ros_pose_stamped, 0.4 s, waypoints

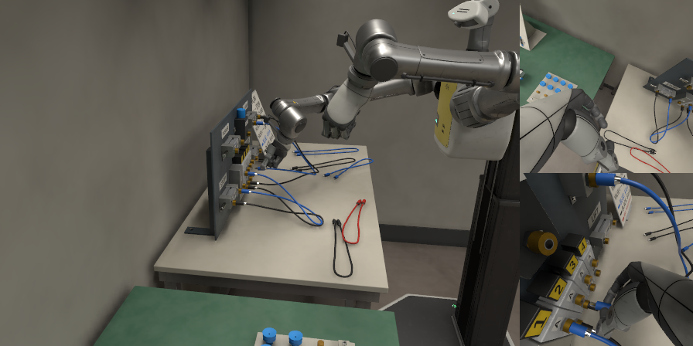R 736 -9 137, 49 37 -79, 1 -91 -42, 0, tips 18 39 121, 19 62 123, 7 49 67, -11 47 60. L 458 504 463, -12 -74 -66, -59 -48 64, 12, tips 16 -30 122, 18 -71 123, 6 -47 80, -11 -43 71. Base. Camera 471 1555 759, 16 -91 -37, -99 -17 0
right_pose: {position: {x: 0.7358, y: -0.0093, z: 0.1373}, orientation: {x: -0.943, y: 0.052, z: -0.250, w: 0.211}}
right_gripper: {position: 0.0000}
right_thumb: {thumb_x: 0.0179, thumb_y: 0.0392, thumb_z: 0.1212}
right_index: {index_x: 0.0190, index_y: 0.0617, index_z: 0.1226}
right_middle: {middle_x: 0.0066, middle_y: 0.0490, middle_z: 0.0673}
right_ring: {ring_x: -0.0108, ring_y: 0.0469, ring_z: 0.0599}
left_pose: {position: {x: 0.4578, y: 0.5043, z: 0.4626}, orientation: {x: 0.858, y: -0.309, z: 0.077, w: 0.403}}
left_gripper: {position: 0.0121}
left_thumb: {thumb_x: 0.0164, thumb_y: -0.0305, thumb_z: 0.1219}
left_index: {index_x: 0.0179, index_y: -0.0706, index_z: 0.1235}
left_middle: {middle_x: 0.0064, middle_y: -0.0469, middle_z: 0.0801}
left_ring: {ring_x: -0.0108, ring_y: -0.0433, ring_z: 0.0709}
base: {forward: 0.0000, left: 0.0000, turn_left: 0.000}

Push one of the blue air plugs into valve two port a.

right_pose: {position: {x: 0.7401, y: -0.0106, z: 0.1333}, orientation: {x: -0.943, y: 0.052, z: -0.253, w: 0.211}}
right_gripper: {position: 0.0006}
right_thumb: {thumb_x: 0.0189, thumb_y: 0.0552, thumb_z: 0.1152}
right_index: {index_x: 0.0220, index_y: 0.0457, index_z: 0.1146}
right_middle: {middle_x: 0.0066, middle_y: 0.0490, middle_z: 0.0663}
right_ring: {ring_x: -0.0108, ring_y: 0.0479, ring_z: 0.0589}
left_pose: {position: {x: 0.4572, y: 0.5041, z: 0.4632}, orientation: {x: 0.858, y: -0.309, z: 0.077, w: 0.403}}
left_gripper: {position: 0.0125}
left_thumb: {thumb_x: 0.0165, thumb_y: -0.0293, thumb_z: 0.1223}
left_index: {index_x: 0.0178, index_y: -0.0710, index_z: 0.1236}
left_middle: {middle_x: 0.0062, middle_y: -0.0470, middle_z: 0.0798}
left_ring: {ring_x: -0.0108, ring_y: -0.0430, ring_z: 0.0717}
base: {forward: 0.0001, left: 0.0009, turn_left: 0.000}
